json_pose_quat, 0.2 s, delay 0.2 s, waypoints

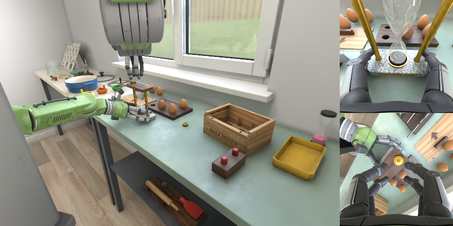R 565 50 199, -1 -1 -100, 98 18 -1, 37, tips 18 -26 147, 18 26 146, -18 25 146, -18 -26 146. L 533 40 30, 77 -47 -42, -52 -85 0, 104, tips 18 64 149, 18 -55 151, -18 -73 146, -18 79 143. Base. Camera -190 -322 390, 87 25 -43, 26 -96 -4
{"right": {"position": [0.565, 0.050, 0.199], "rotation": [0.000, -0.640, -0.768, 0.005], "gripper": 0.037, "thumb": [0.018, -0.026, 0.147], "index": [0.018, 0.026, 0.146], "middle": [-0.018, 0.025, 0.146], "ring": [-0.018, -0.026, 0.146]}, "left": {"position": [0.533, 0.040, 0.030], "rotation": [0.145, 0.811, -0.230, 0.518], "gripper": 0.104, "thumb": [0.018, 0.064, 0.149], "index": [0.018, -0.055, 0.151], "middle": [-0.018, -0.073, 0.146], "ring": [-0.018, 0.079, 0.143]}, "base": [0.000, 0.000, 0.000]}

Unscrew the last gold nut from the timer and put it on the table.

{"right": {"position": [0.567, 0.055, 0.198], "rotation": [0.000, -0.660, -0.751, 0.000], "index": [0.018, 0.026, 0.147], "ring": [-0.018, -0.025, 0.146]}, "left": {"rotation": [0.144, 0.811, -0.231, 0.517], "gripper": 0.087, "thumb": [0.018, 0.058, 0.150], "index": [0.018, -0.037, 0.152], "middle": [-0.018, -0.046, 0.152], "ring": [-0.018, 0.046, 0.152]}}
